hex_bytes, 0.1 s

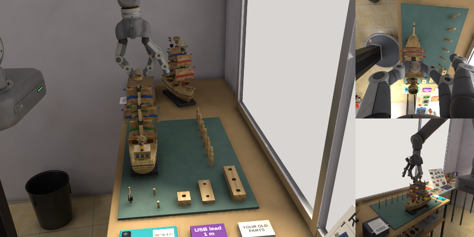R -145 356 1124, 4 100 0, 100 -4 8, 22, tips 0 -24 176, 30 95 176, 0 21 178, -30 95 176. Base. Camera 668, -1 43 90, 100 3 0

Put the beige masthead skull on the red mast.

800800800800800800D9B8007AC80D80080080080087081B800800800800800800
